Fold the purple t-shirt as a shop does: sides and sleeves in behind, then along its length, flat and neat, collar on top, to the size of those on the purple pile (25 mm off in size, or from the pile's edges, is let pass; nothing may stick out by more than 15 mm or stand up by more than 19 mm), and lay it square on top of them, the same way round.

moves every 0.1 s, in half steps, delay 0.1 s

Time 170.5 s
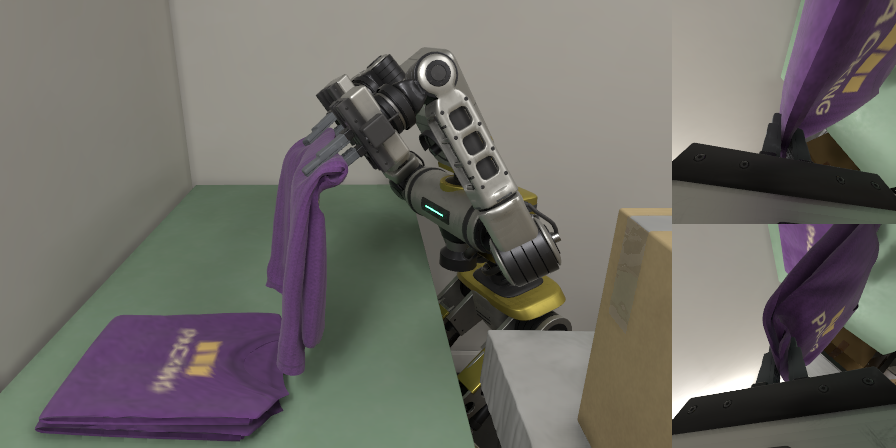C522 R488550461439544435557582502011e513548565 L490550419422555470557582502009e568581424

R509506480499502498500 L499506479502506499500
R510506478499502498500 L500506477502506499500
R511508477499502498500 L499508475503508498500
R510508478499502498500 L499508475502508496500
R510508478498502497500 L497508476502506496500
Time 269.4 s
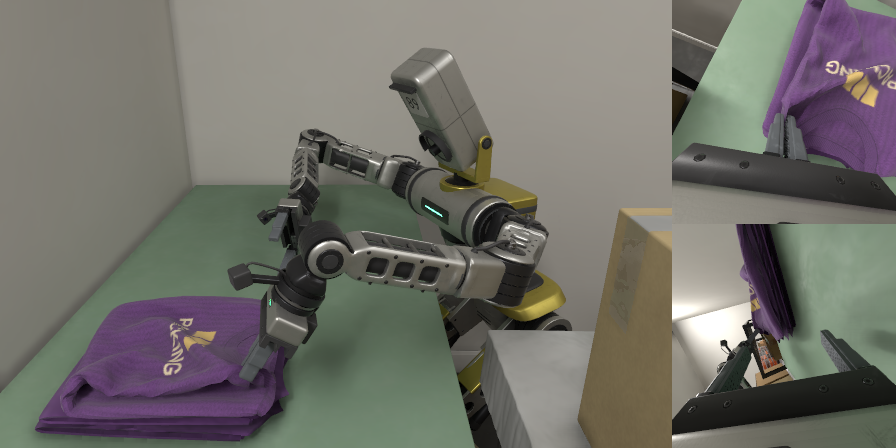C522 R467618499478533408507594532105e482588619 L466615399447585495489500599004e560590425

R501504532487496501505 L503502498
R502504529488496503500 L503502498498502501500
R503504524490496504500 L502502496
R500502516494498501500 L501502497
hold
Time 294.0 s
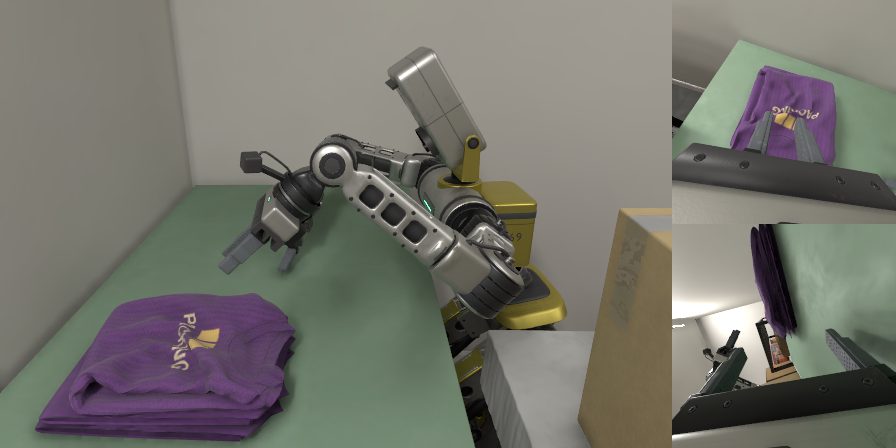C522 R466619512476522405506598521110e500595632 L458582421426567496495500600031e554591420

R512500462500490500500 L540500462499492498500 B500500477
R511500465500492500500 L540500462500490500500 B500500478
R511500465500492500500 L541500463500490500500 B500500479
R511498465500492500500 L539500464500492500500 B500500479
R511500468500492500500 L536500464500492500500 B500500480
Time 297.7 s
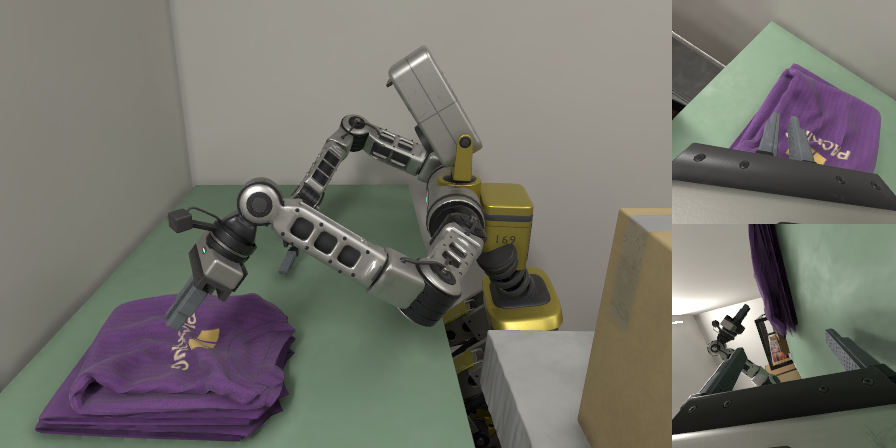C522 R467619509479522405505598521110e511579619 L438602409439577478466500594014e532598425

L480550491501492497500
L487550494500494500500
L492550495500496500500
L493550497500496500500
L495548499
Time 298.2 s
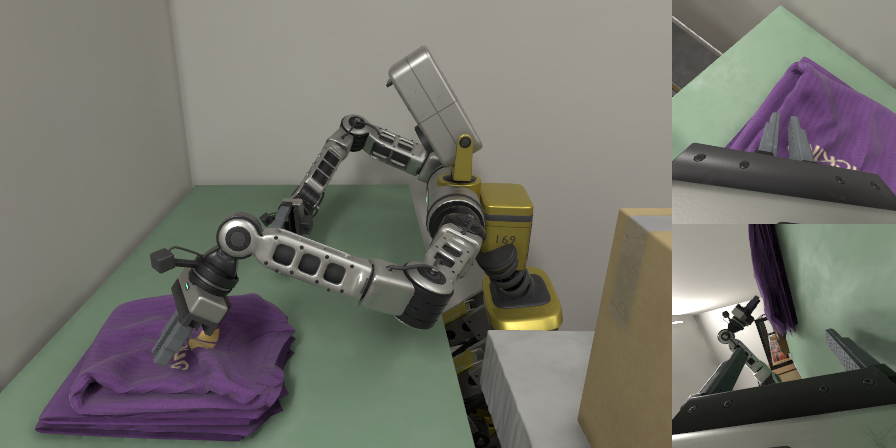C522 R467619509479522405505598521110e511579619 L432615407443578475460500592014e530600426

L497544499500498500500
L500526500
hold
hold
hold
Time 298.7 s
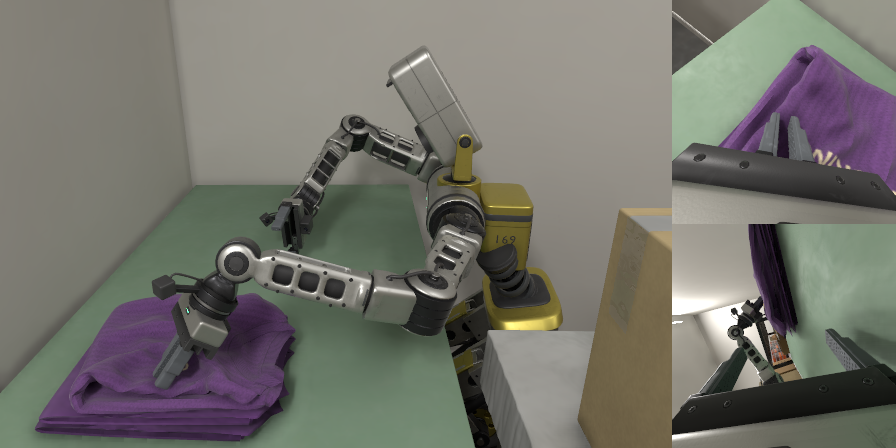C522 R467619509479522405505598521110e511579619 L432624407443578474458500591014e532602425

L496502498
L493502493
L492500491
L492500491500498500500
L490500492
L489500490
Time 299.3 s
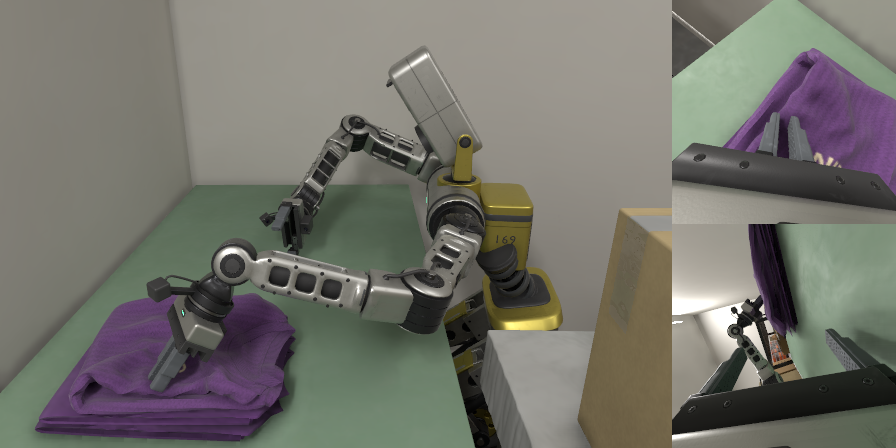C522 R467619509479522405505598521110e511579619 L430624405443578474458500591014e530602426

L490500487498500501500
L489500490
L489500490499498503500
L489500490
L491500489
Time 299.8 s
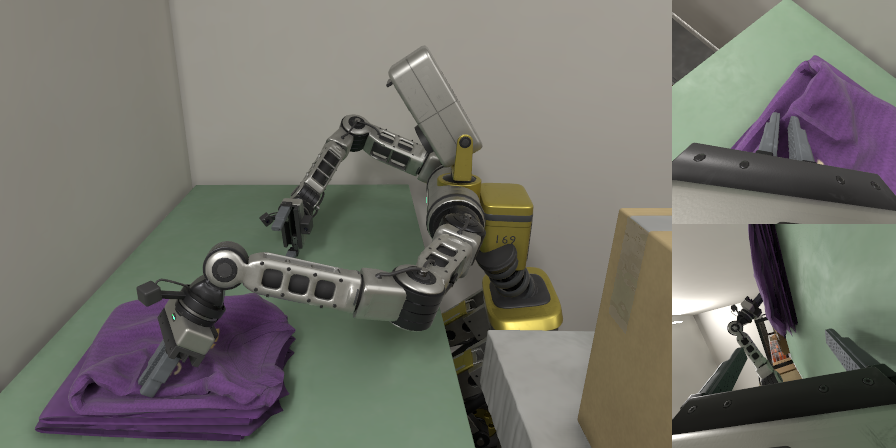C522 R467619509479522405505598521110e511579619 L427624402443577473457500590014e527601427

L491500489e491490505
L492500491
L493500493
L495500496
hold
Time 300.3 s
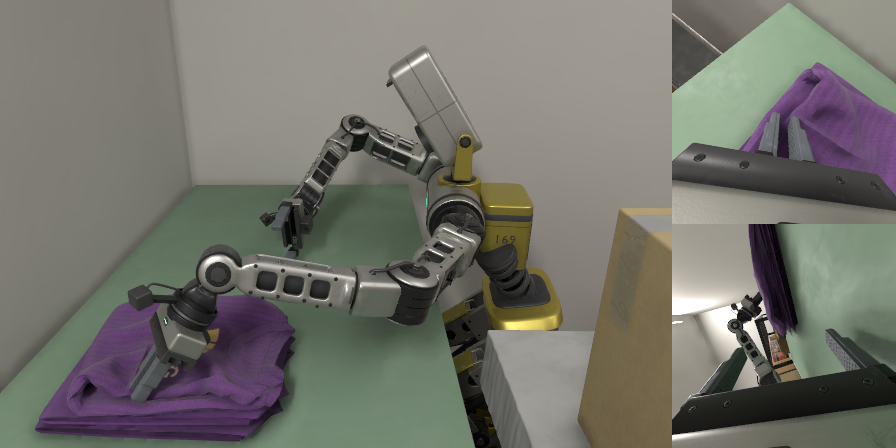C522 R467619509479522405505598521110e511579619 L425624400443577473457500590014e525600429

L500500500
hold
L500500500
L500490500
L503480501498498501500
L504474502
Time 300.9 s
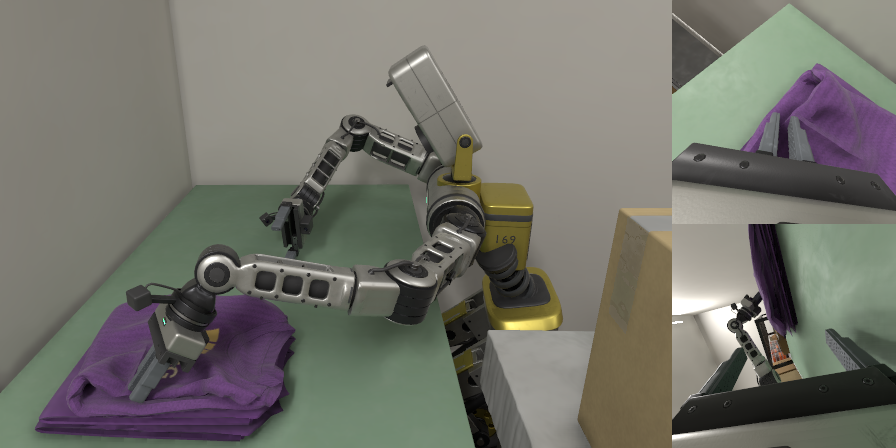C522 R467619509479522405505598521110e511579619 L425623400443577473457500590014e525599429

L503474501499500503500
L499476503
L499478503499500503500
L497478507
L495478508498500504500
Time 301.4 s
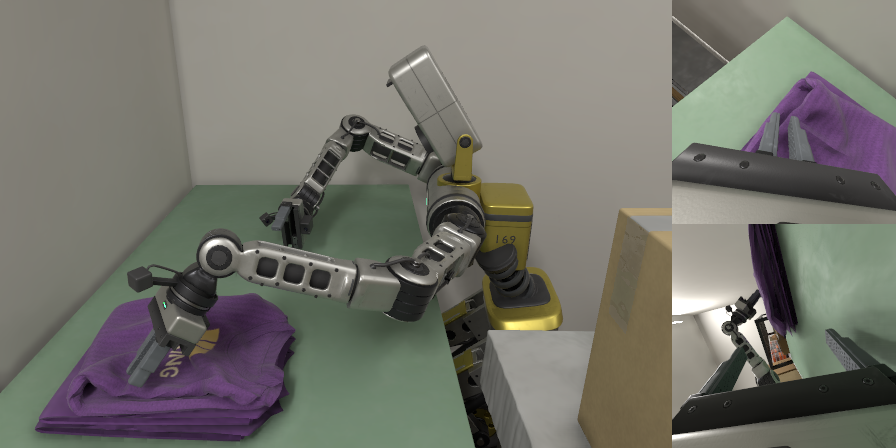C522 R467619509479522405505598521110e511579619 L425616401441576472456500590014e525598429

L487478510496502505500
L481480511497502507500
L476482515497502507500
L474484516497502507500
L474488516497502507500
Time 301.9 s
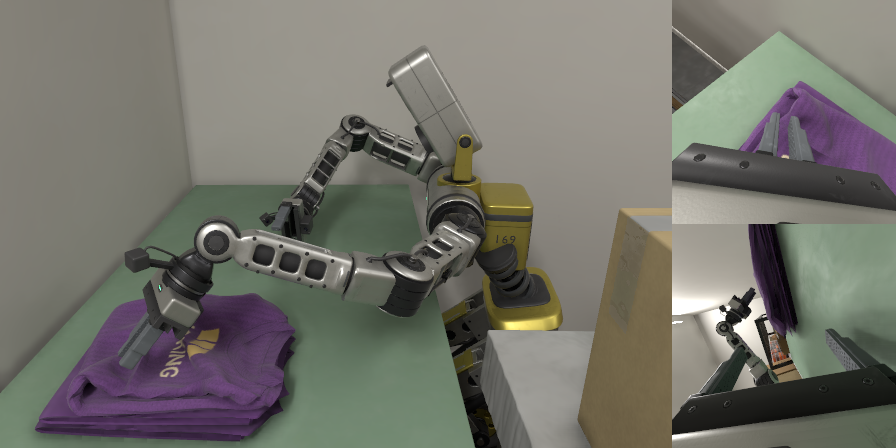C522 R467619509479522405505598521110e511579619 L422611403438572471457500591014e523597430

L475494513496502509500
L476500510496500509500
L476506510497500507500
L474512511497502507500
L475516508497502507500
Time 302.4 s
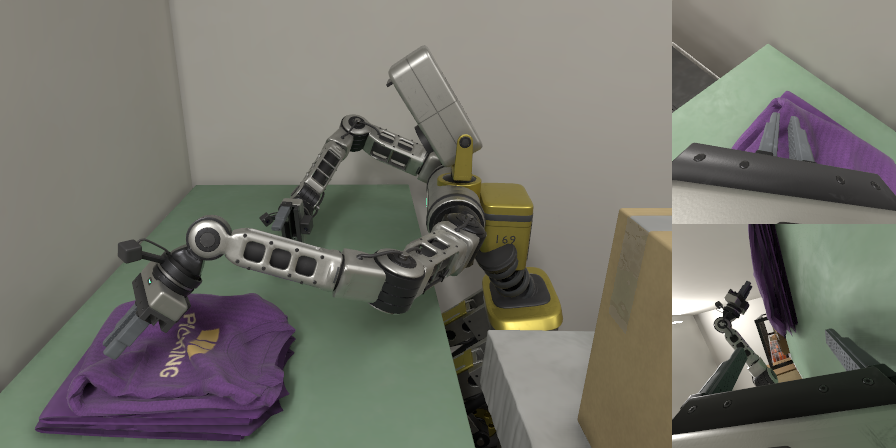C522 R467619509479522405505598521110e511579619 L414610407432567469459500591014e519597432

L475516506497500507500
L476518503497500507500
L478518499499500505500
L479520496498500504500
L481520495498500504500
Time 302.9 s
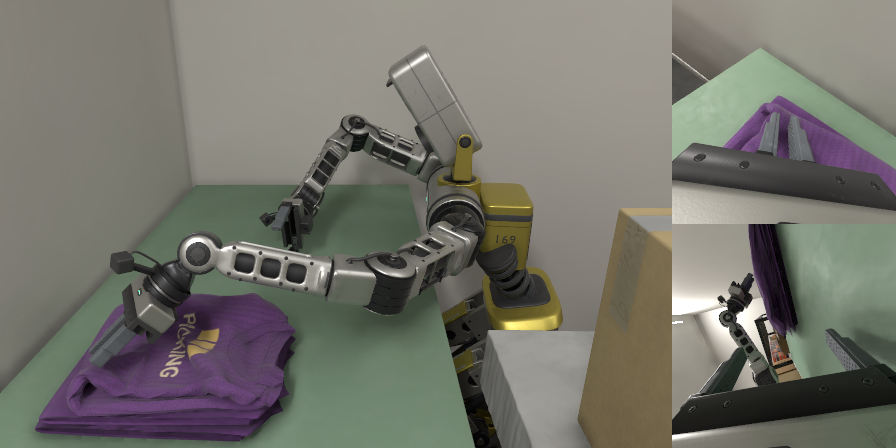C522 R467619509479522405505598521110e511579619 L408615408428562468459500591014e516598434

L482520494498498504500
L481518493
L481516495499498503500
L482516494499498503500
L482514494
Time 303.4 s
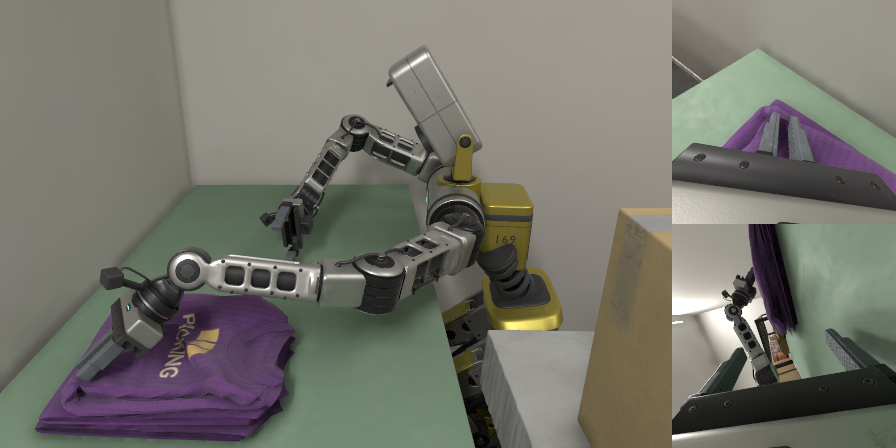C522 R467619509479522405505598521110e511579619 L403620407427560466458500591014e513600436

L482514494498498501500
L485510495499498503500
L492506498
L497502499
hold
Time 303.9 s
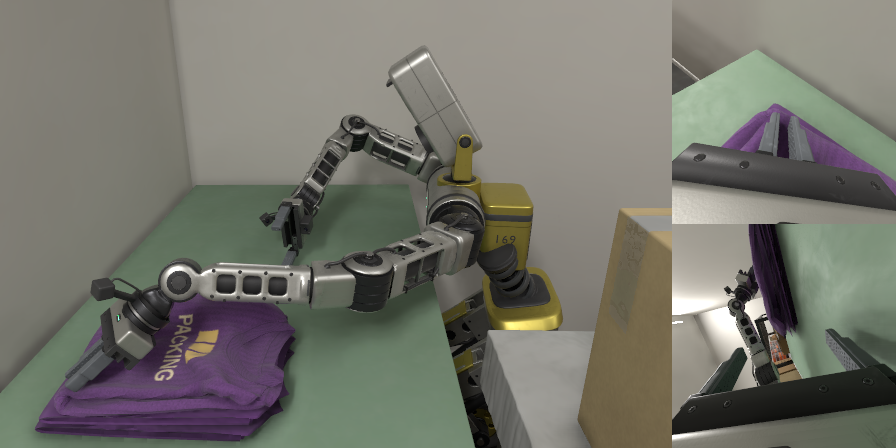C522 R467619509479522405505598521110e511579619 L399623405427558465457500590014e509601440

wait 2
L496502498
L493504497
L489504497
L490502495
L489502497498500501500
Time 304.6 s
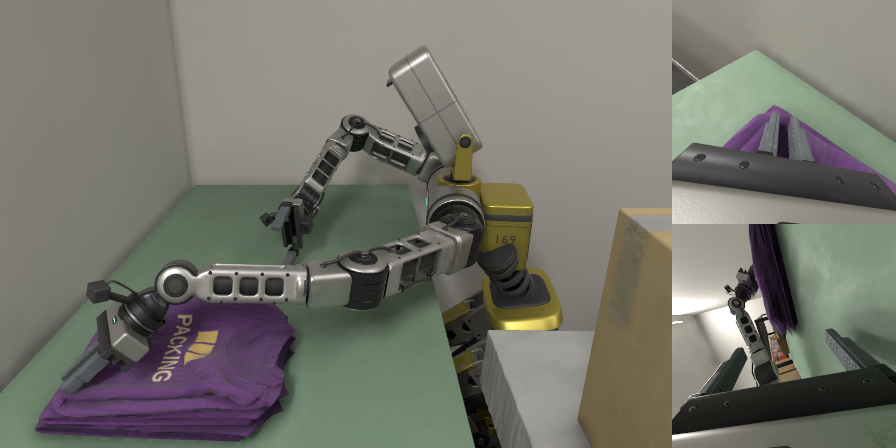C522 R467619509479522405505598521110e511579619 L397623405427558465457500590014e507601442

L491502496
L491502496499500503500
L491498496499500503500
L496480498
L500460500499500498500
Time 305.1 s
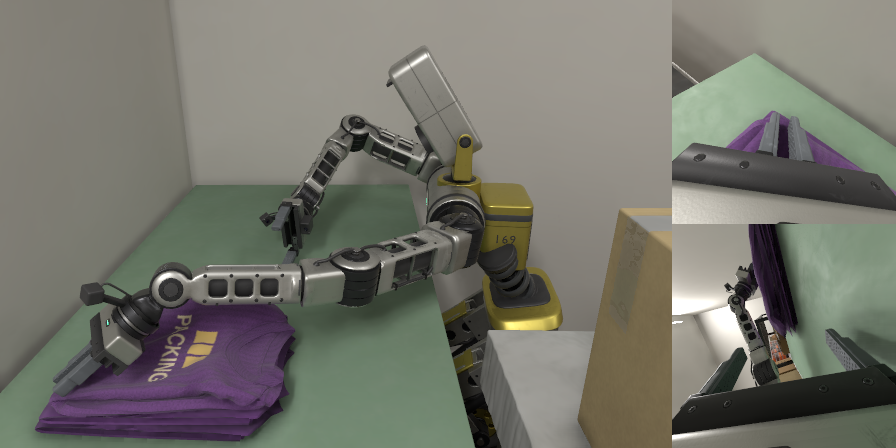C522 R467619509479522405505598521110e511579619 L395622404426557464457500590014e504600445

L503450501501500497500
L507452503502500496503
L518456503503502493500
L530456503503502493503
L542458503503504493500
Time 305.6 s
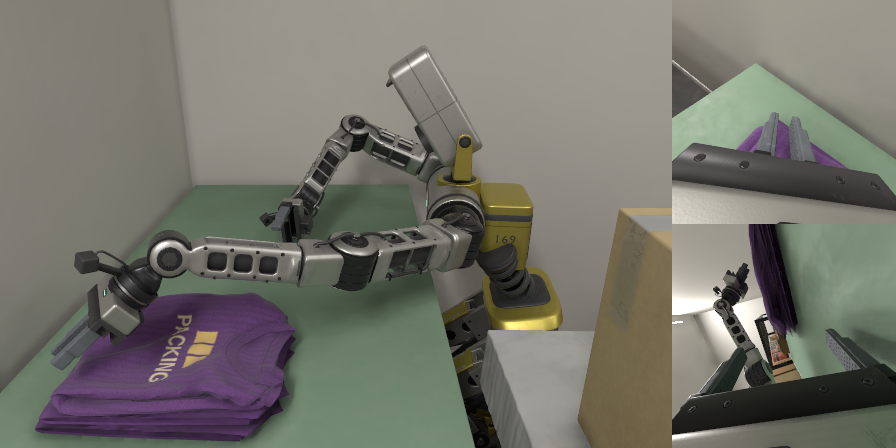C522 R467619509479522405505598521110e511579619 L398610404428560466458500591019e503595447

L548462506505506492500
L551468504504508491500
L550472505502508492505
L551474504503508493500
L551476504503508493500
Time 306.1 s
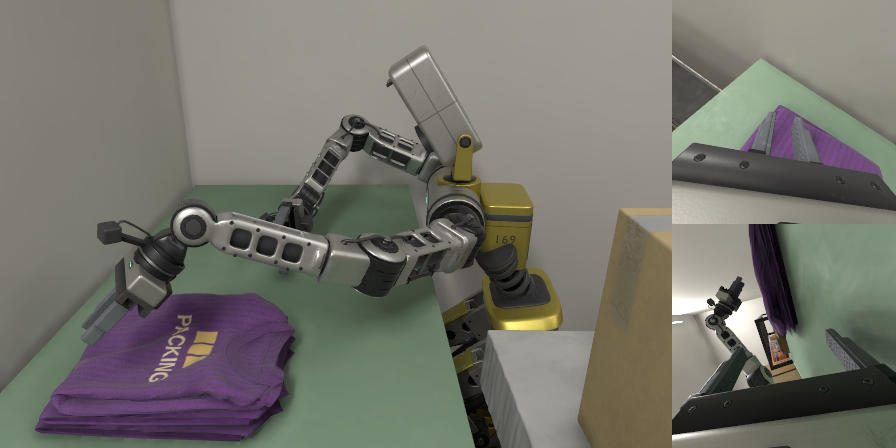C522 R467619509479522405505598521110e511579619 L411601406430566472463500593024e513592438

L550478502503508493500e539494476
L550482502503508493504
L551484504503510493500
L549488503501510495500
L546490502502508496500
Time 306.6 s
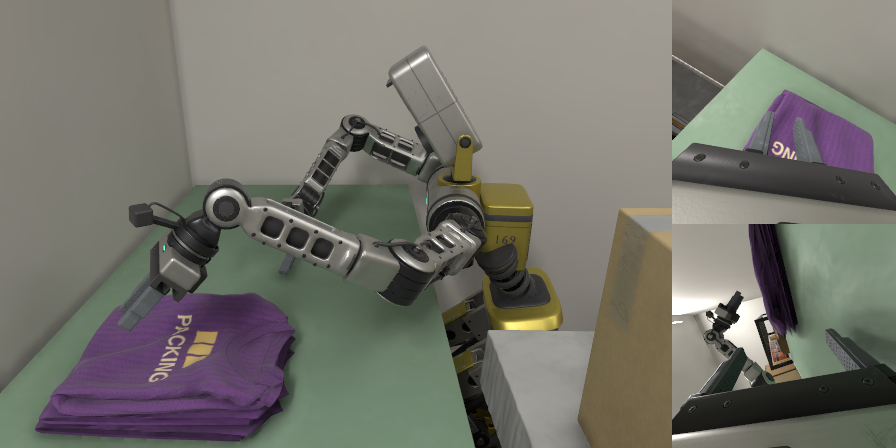C522 R467619509479522405505598521110e511579619 L425596406432570479471500596028e523592431

L540494501502508496500
L524498502
L507500500499502498503
hold
L500500500
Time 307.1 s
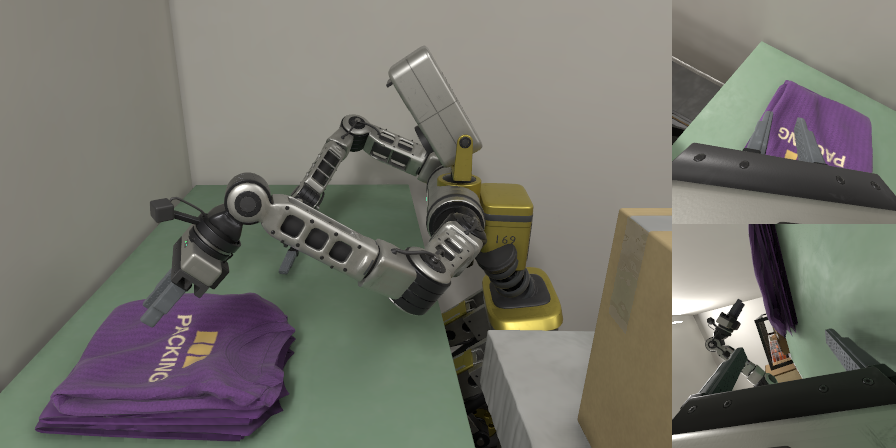C522 R467619509479522405505598521110e511579619 L432595407432572482475500597031e529594427

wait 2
L519494500500502500494
L538488500501504502489
L549484503501504502500
L552486508500504500494
L556486511498504501500
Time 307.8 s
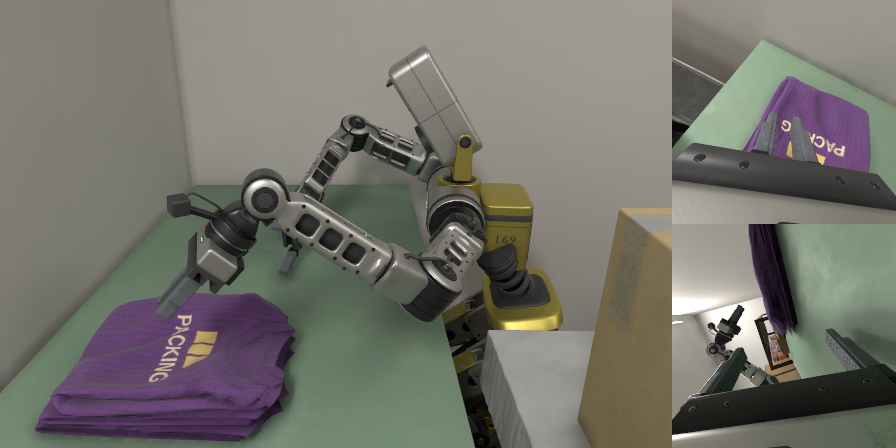C522 R467619509479522405505598521110e511579619 L439593407432571484477500597020e533596425

L560488510499504503495
L559490513
L559490516
L555492518500502500500
L554496519501502502500
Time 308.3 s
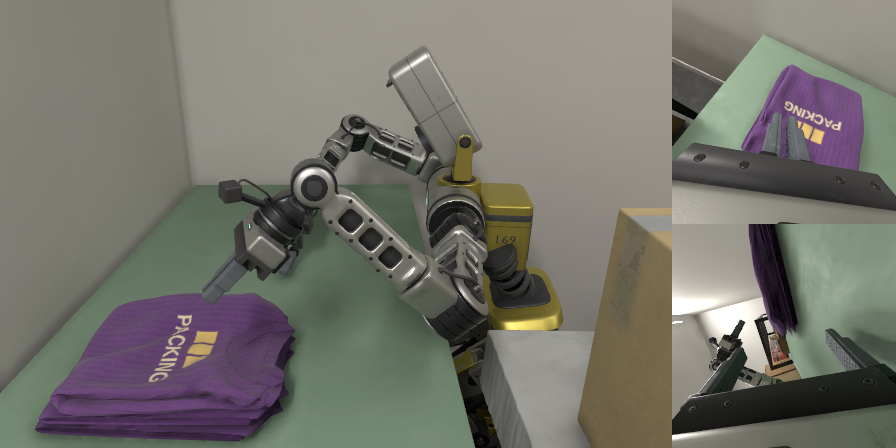C522 R467619509479522405505598521110e511579619 L456589411430570485480500598009e545604421

L550496521501500502500
L543498521500500500503
L524500513500500500503
L507500503500500500495
L500500500
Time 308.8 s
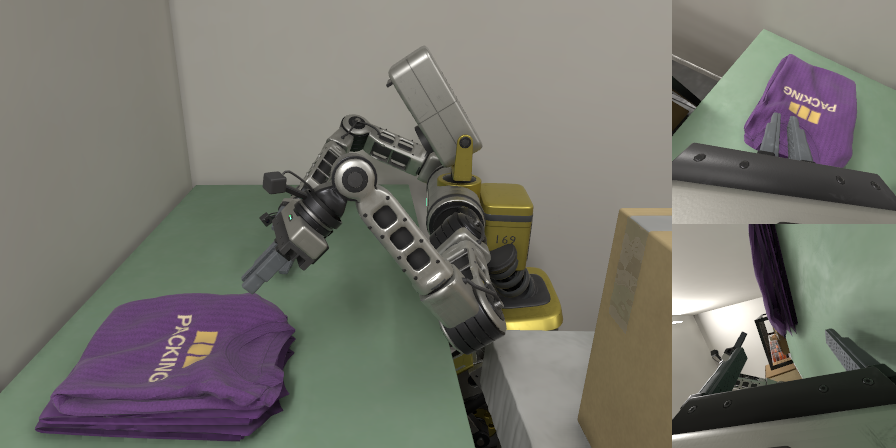C522 R467619509479522405505598521110e511579619 L466588415429569485480500598003e550607420

hold
hold
hold
L495512491501500495505
L491524482503500489506
L490534476502500487500
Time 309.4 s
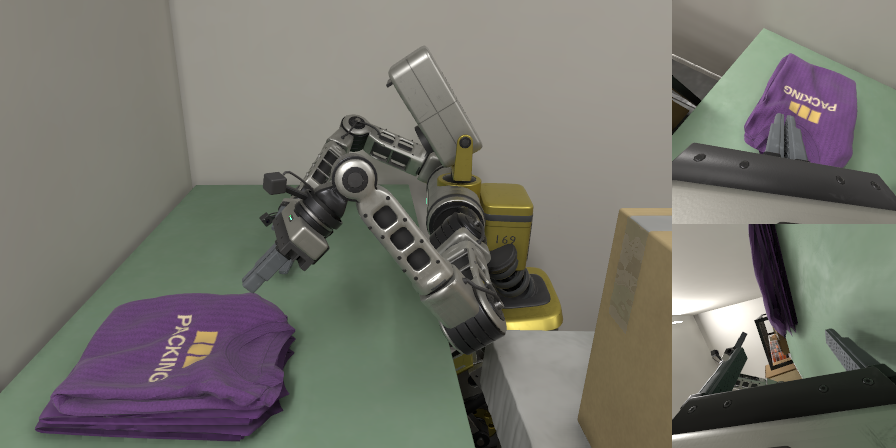C522 R467619509479522405505598521110e511579619 L466590414431571486480500598008e549607420

L493536476502500487500
L493538476503500489500
L493540476503500489500
L493544476502500487500
L494546478502500487500
